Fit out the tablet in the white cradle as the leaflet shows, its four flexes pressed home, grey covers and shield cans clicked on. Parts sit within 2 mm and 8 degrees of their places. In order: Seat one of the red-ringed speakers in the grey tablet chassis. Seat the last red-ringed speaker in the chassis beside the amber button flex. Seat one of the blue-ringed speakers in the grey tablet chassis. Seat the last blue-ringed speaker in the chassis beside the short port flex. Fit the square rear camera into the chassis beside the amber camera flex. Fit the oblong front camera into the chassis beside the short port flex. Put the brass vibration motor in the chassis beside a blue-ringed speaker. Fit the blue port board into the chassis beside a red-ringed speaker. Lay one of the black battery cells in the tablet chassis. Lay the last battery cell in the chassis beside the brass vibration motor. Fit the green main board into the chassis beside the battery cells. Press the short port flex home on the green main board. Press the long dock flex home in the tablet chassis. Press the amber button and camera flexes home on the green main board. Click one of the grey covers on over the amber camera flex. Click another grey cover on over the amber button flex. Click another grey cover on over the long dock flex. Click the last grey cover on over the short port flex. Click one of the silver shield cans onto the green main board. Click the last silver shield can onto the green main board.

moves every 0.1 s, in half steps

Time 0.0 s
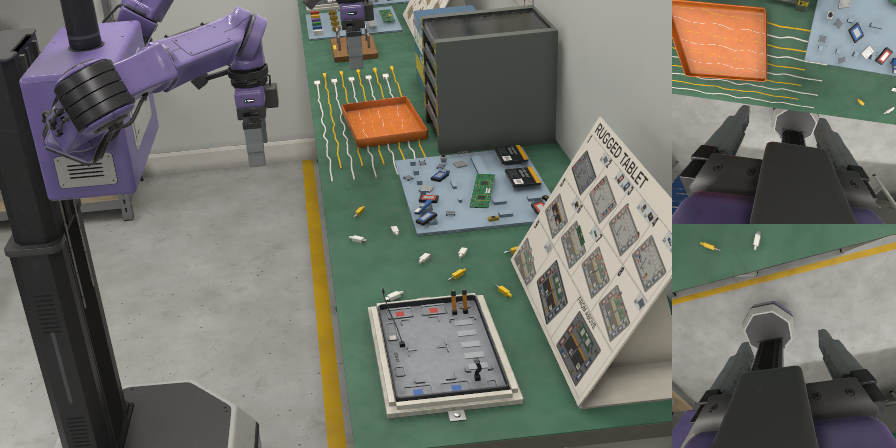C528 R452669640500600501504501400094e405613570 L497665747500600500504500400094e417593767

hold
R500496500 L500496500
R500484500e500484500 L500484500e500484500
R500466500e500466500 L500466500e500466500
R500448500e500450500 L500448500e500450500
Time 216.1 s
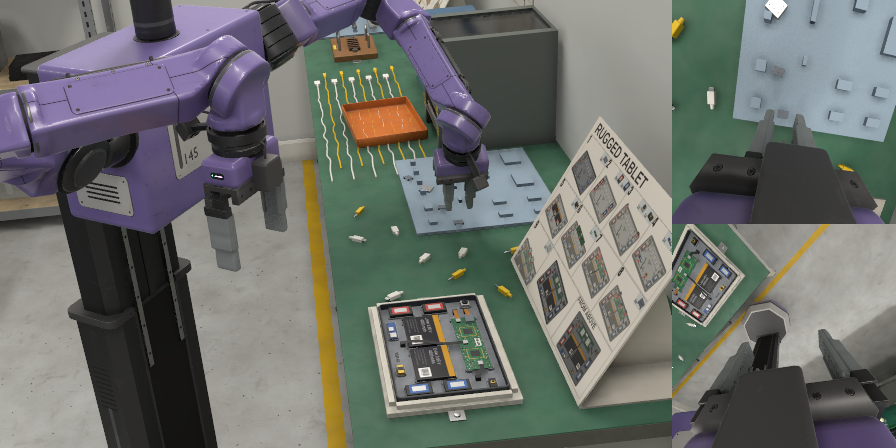C528 R464643504500600501451501413094e385591475 L542710656498594534600500507028e509616701

L500514506500500500497
L500528511
L499538513
L499540513
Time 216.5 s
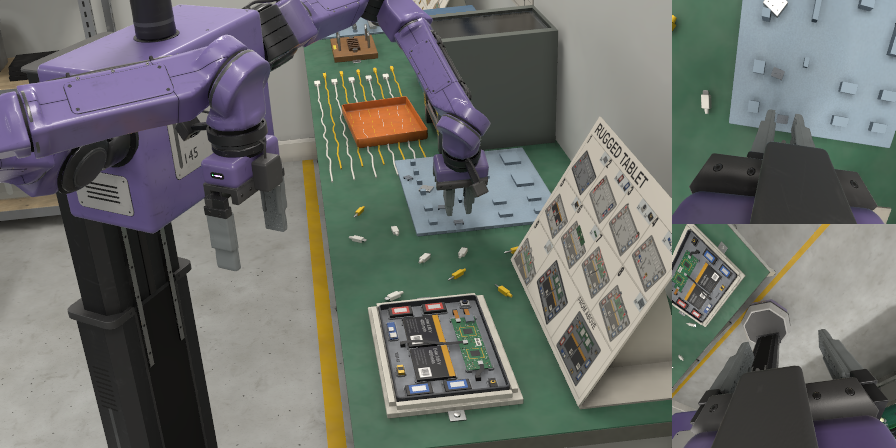C528 R464643504500600501451501413094e385591475 L542715658497594535600500507025e510616700

L500534511
L501524509
L500514504
hold
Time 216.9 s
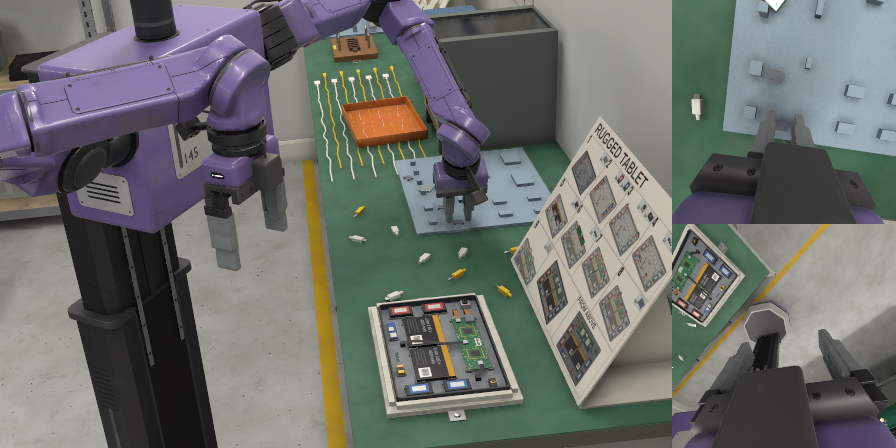C528 R464642504500600500451500413094e385591475 L542719659497594535600500507025e511617699

hold
hold
L500500500500500500489
hold
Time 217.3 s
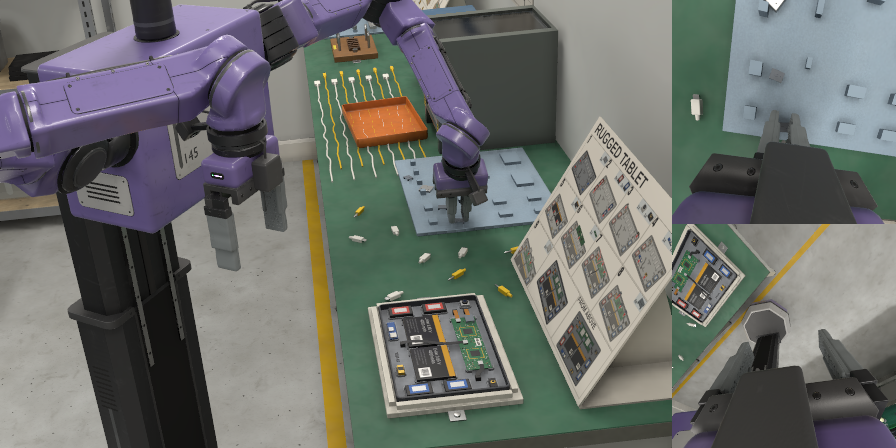C528 R464643504500600501451501413094e385591475 L542719659498594535600500507016e511617699

hold
hold
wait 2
L500482504500502500500
L499462502
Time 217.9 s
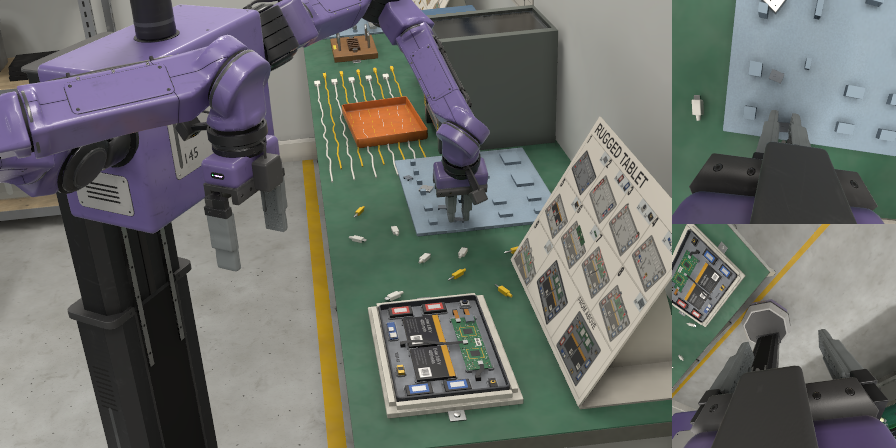C528 R464643504500600501451501413094e385591475 L542718659498594535600500507017e511617700

L498442480496492498500
L491432449494476498500
L487440408491454496500
L481456375489438495500
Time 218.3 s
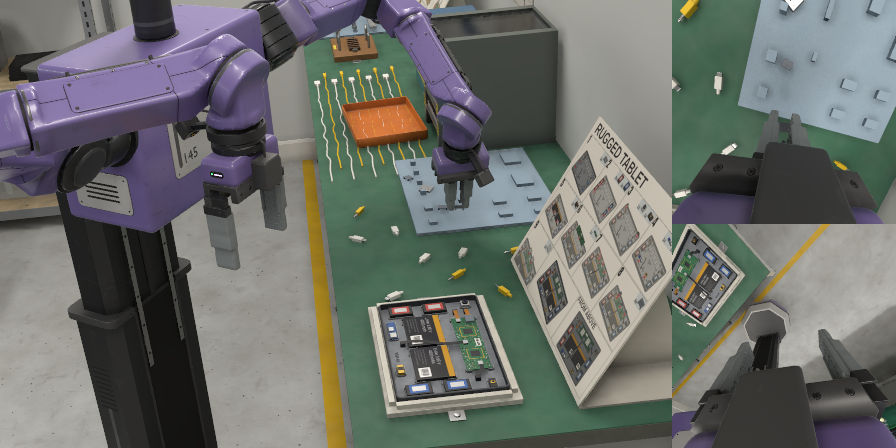C528 R464642504500600500451500413094e385591475 L541708650495595530597498522017e510615700

L480476353489428495500
L477490343491422496500
L476498340492420499500
L474500339491420501500
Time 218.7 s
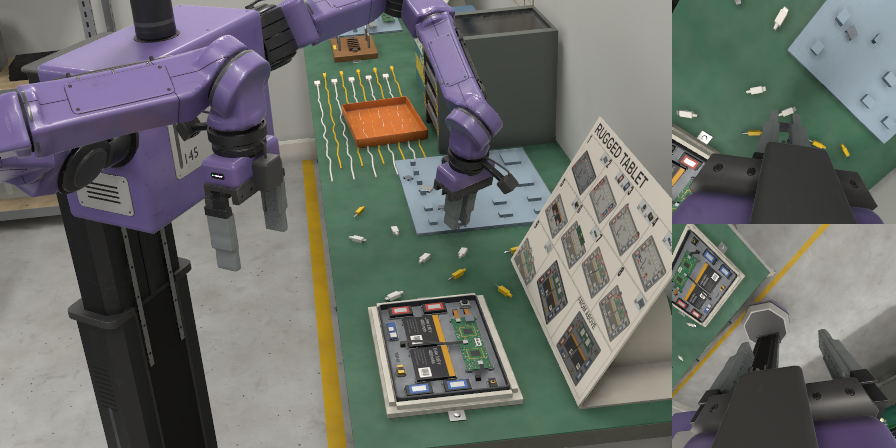C528 R464643504500600500451500413094e385591475 L538706629487596523583497556017e522611685

L474502339492420503500
L474502339494420504500
L475500338496420505500
L475500338497420507500
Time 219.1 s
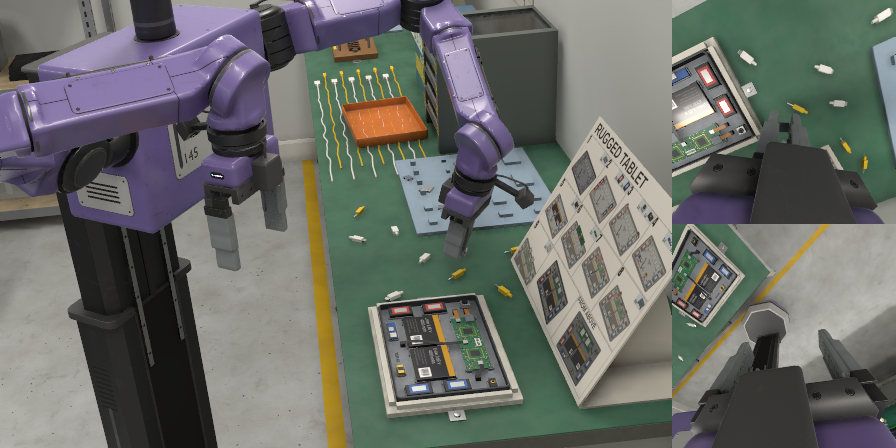C528 R464642504500600500451500413094e385591475 L534705600477597512545500589017e529614668

L475506338500420511500
L475514342502422512500
L478528363502432512500
L483540391502446510500
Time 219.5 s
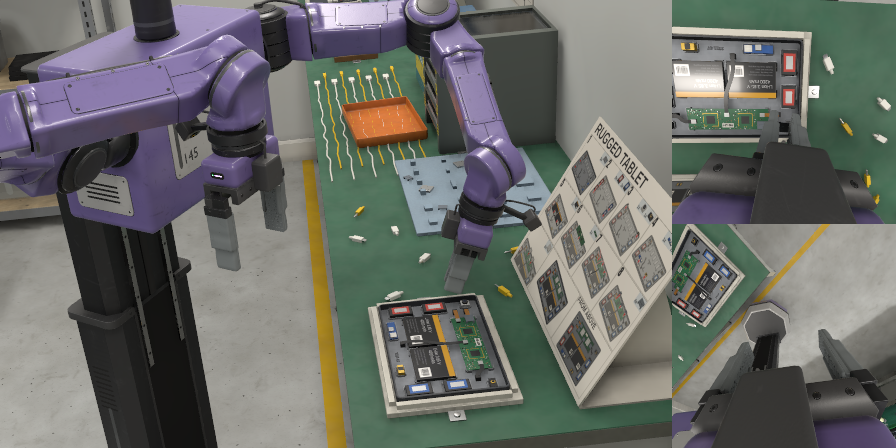C528 R464643504500600500451500413094e385591475 L531707578469595503509500600017e532620651

L488544430501464507500
L495540461
L498530484
L499518493498496499500
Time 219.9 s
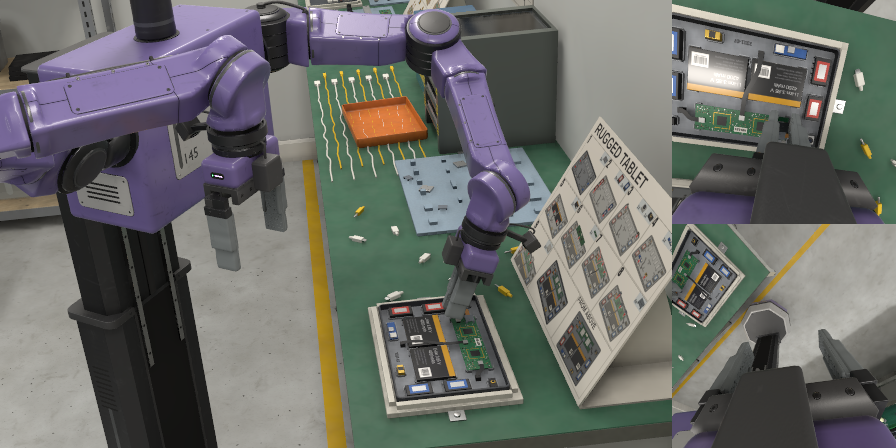C528 R464643504500600500451500413094e385591475 L530714569466594498494499600017e532626643

L499508497
hold
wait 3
L500502500
L500504500
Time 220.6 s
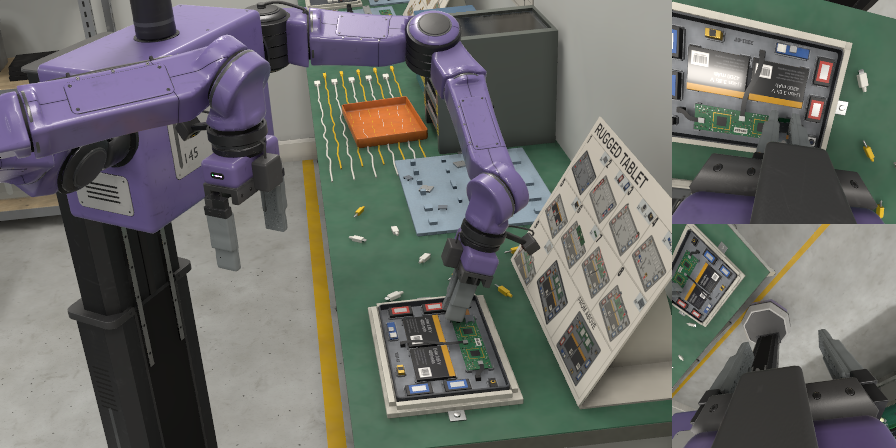C528 R464643504500600501451501413094e385591475 L530715568466594498493500600017e532626643

L500508500
L500510500
L500510500
L500508500
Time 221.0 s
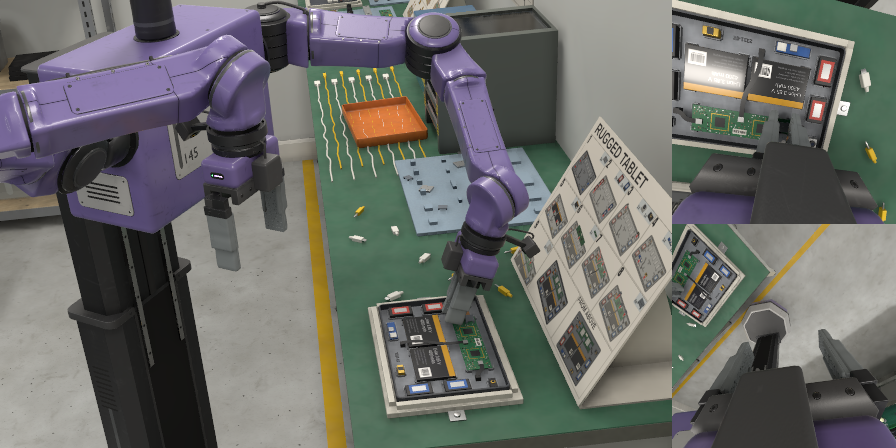C528 R464643504500600501451501413094e385591475 L530716568466594498493500600017e532627643

hold
hold
L500502500500500500503
L502500501
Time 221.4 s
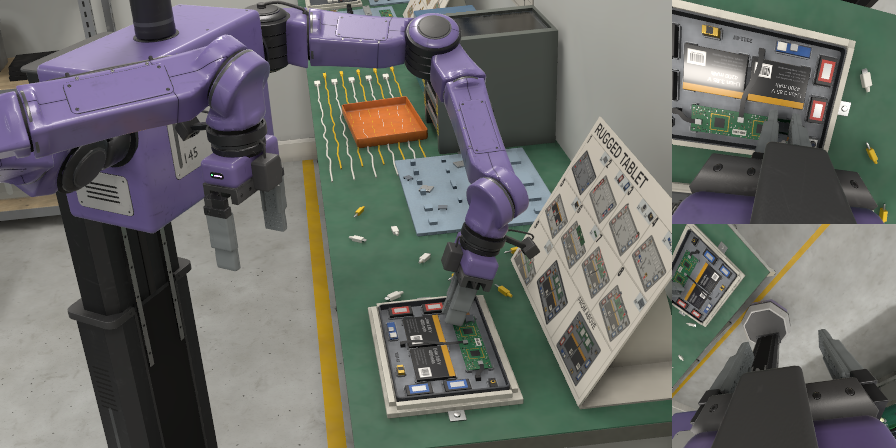C528 R464642504500600501451501413094e385591475 L530716568466594498493500600020e532627643

L504494502
L506486500499500497500
L508486501501500481500e502486512
L509492499503500462500
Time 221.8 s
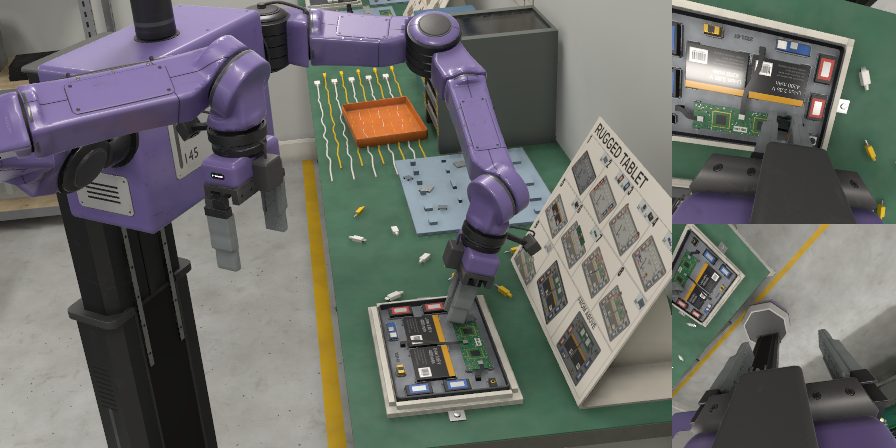C528 R464643504500600501451501413094e385591475 L531715569469595498493500600020e532626644

L509500499503500447500
L509502499502500444480
L506504500502500460500
L503504499
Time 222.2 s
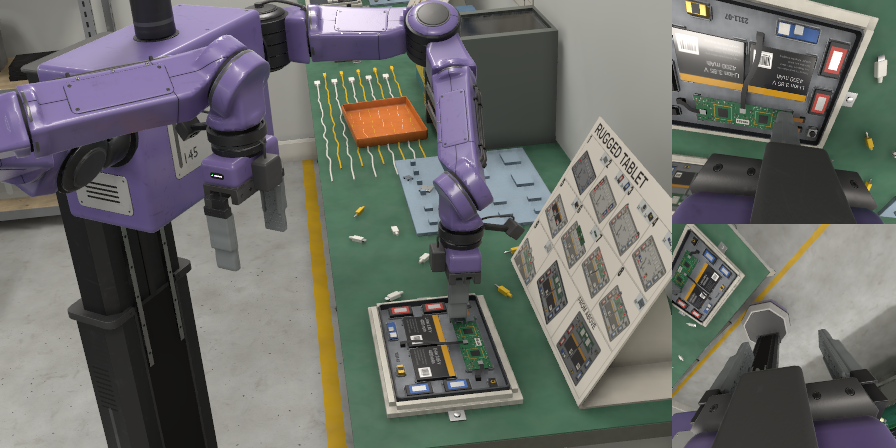C528 R464643504500600501451501413094e385591475 L532715569494600499493500600000e532621643

L502510501
L502514501
L500518500
L500518500
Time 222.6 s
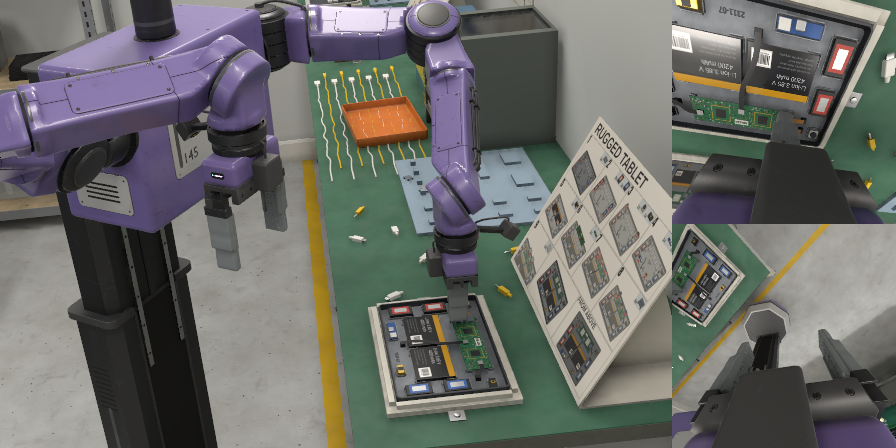C528 R464642504500600500451500413094e385591475 L532717569500600500493500600000e532622642

L500518500
L499518502500500500500
hold
hold
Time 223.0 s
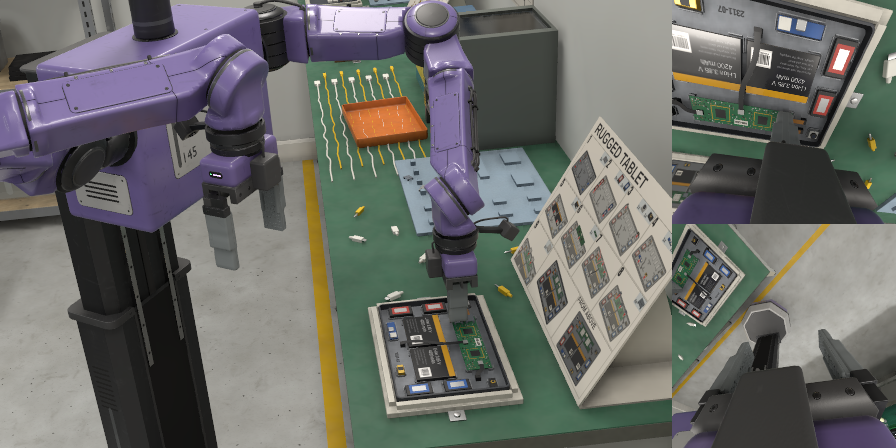C528 R464642504500600500451501413094e385591475 L532717569500600500492500600000e532622642

hold
L500506500
L500494500
L499476497
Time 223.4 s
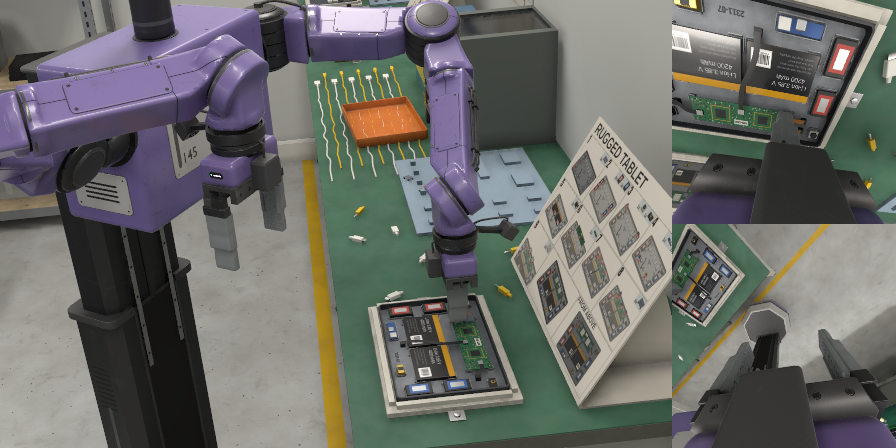C528 R464643504500600500451501413094e385591475 L532717569500600500493500600000e532622642

L500454500
L500440537500502496500
L500440587499504491524
L503456633498508488500
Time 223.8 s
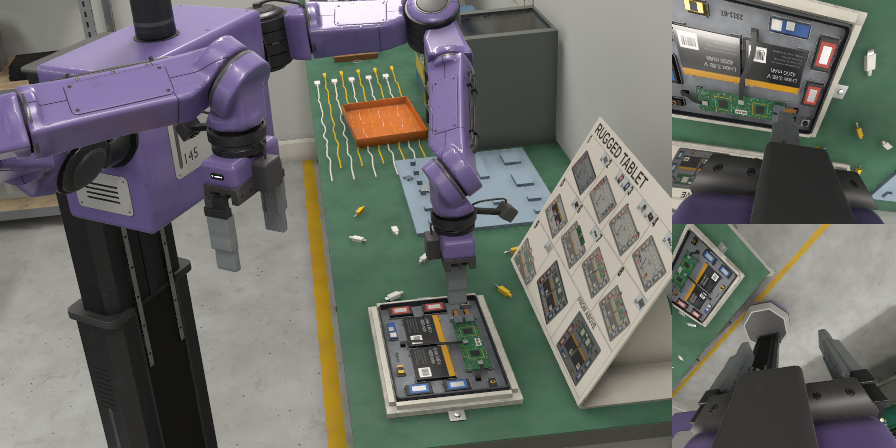C528 R464643504500600501451501413094e385591475 L532709573502600500493500600012e532616649

L505474658499510487500
L505490669499510487500
L502496670500510485500
L500500669500508485500
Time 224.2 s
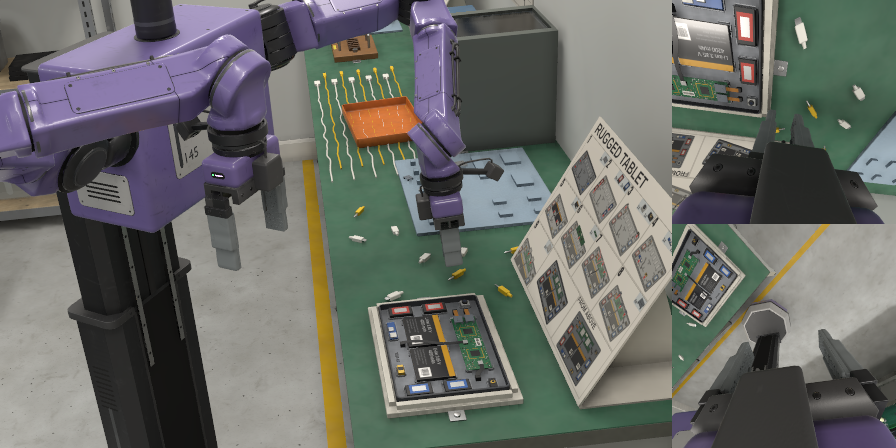C528 R464642504500600501451501413094e385591475 L534706600510599498499502600024e527612675

L499500669500508485500
L499500667500508485500
L498502660500510485500
L497504657500510485500e285612644
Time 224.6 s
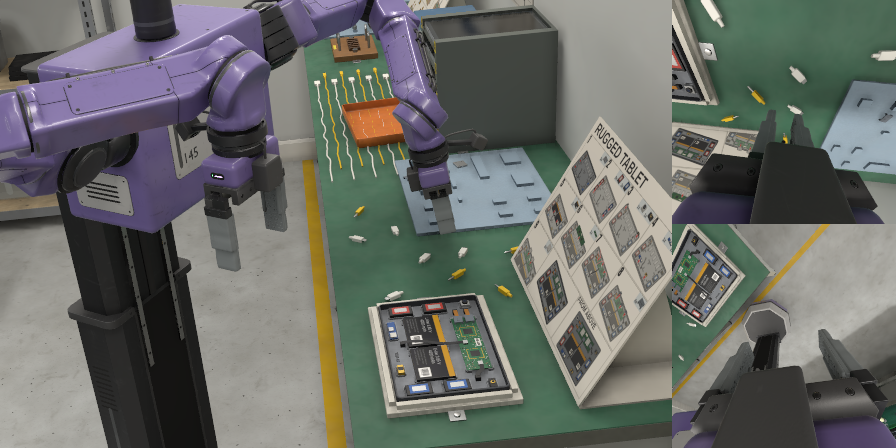C528 R464643504500600501451501413094e385591475 L534705627519598496504503600024e505620705

L498504660503510484500e268596609
L501504672505508483500e264560572
L505504680505508483500e275526540
L506508665505506483500
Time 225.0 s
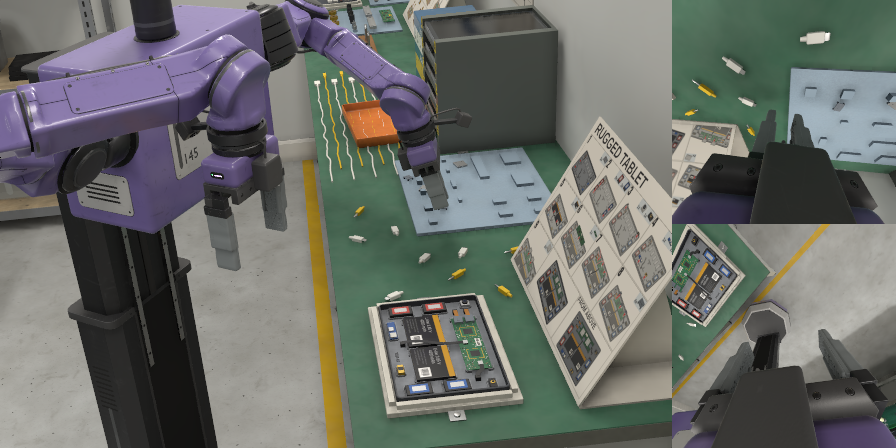C528 R464642504500600501451501413094e385591475 L534706653527596494510503599024e467633719

L508514642505506487500
L509522602504504491500
L510526563
L509522530502502496500
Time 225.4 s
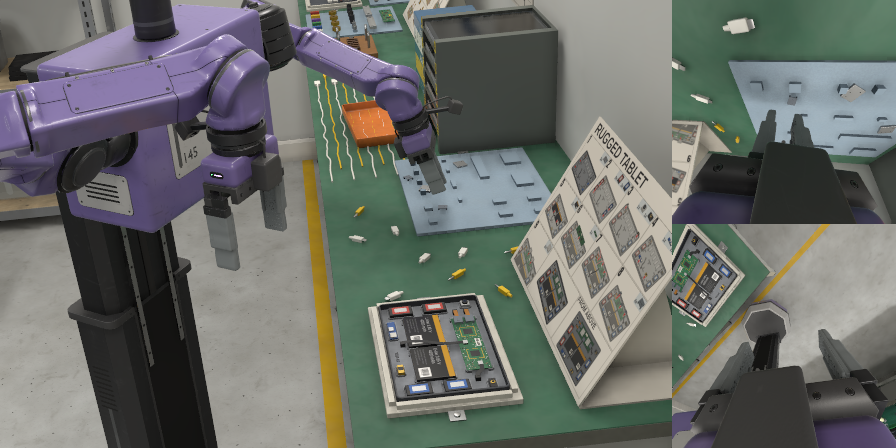C528 R464642504500600501451501413094e385591475 L535709672533594495513501599024e450633719

L505514513
L502506505
hold
hold
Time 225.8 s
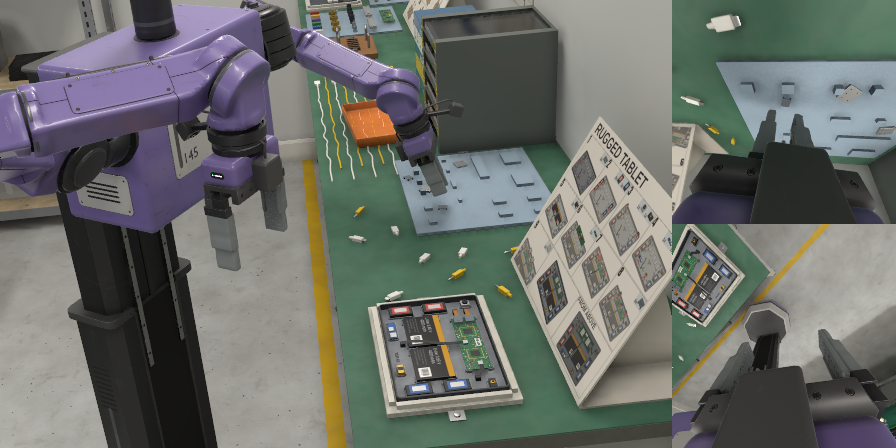C528 R464642504500600501451501413094e385591475 L535710673534594495514500599024e450633719

hold
hold
L504514500500498500497
L511528500500496500497
L514540502
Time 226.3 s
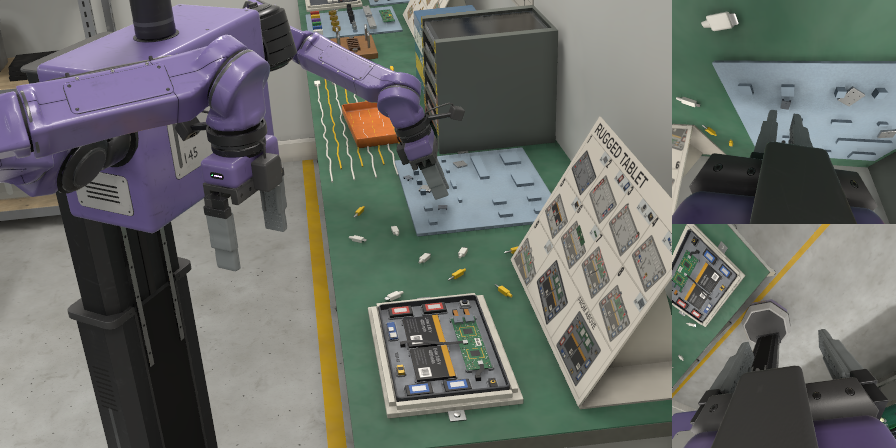C528 R464642504500600501451501413094e385591475 L536713673534594495512500599021e451634719

L515540500
L511534500
L509524499
hold
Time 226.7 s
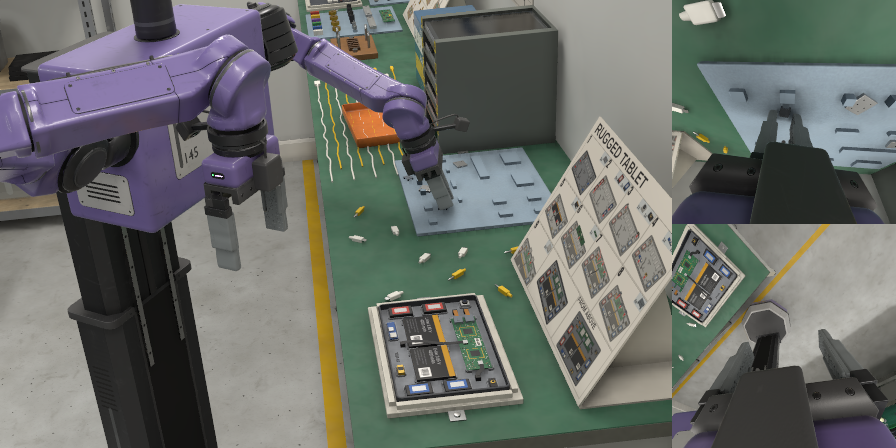C528 R464642504500600501451501413094e385591475 L538718673534594496512500599021e455636719

hold
L500502500
hold
L500500500500500500490
hold
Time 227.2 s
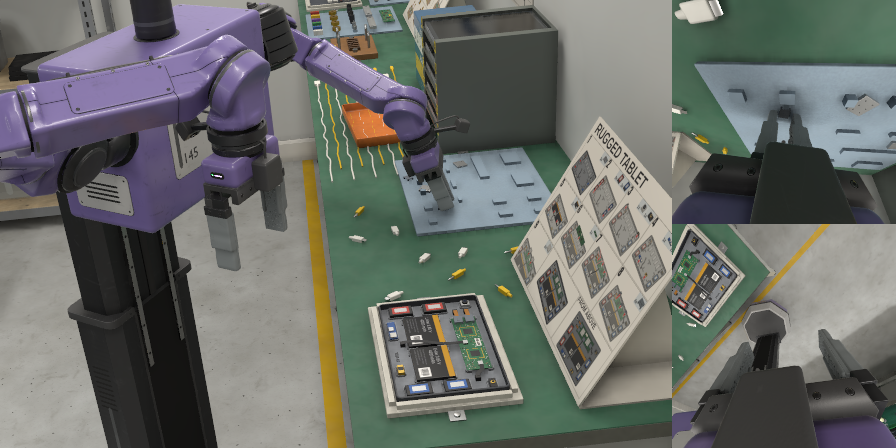C528 R464642504500600501451501413094e385591475 L539719673534594496512500599012e455636719

hold
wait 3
L501480503501502498500
L500458500500500500500
L497436471498488504500
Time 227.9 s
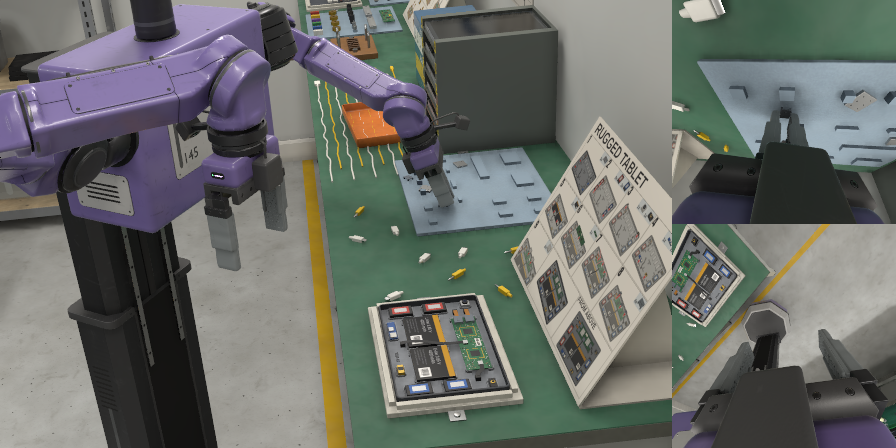C528 R464643504500600501451500413094e385591475 L539716673534594496512500599013e454635719

L495430429497470507500
L494442380495450511500
L494462350496438514500
L493480347496436514500
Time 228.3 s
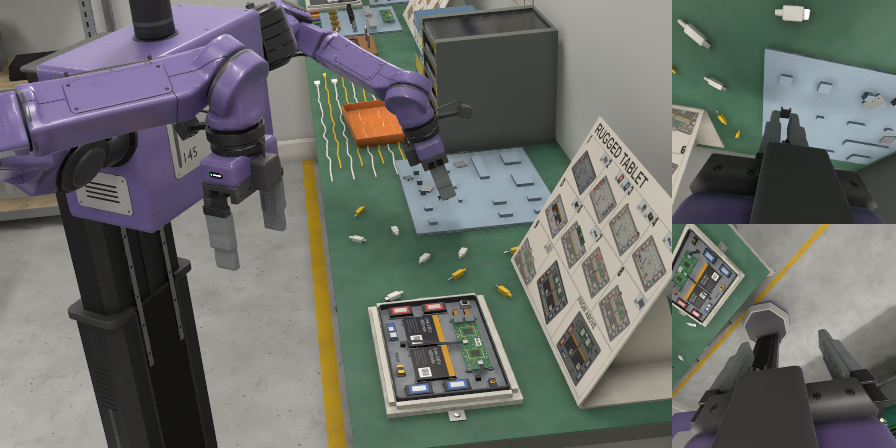C528 R464642504500600500451500413094e385591475 L538707657529596500490503599013e468635719

L493492362498440510500
L494496380499444508500
L494498385501444507500e701374374
L495498378501442507500e676386344
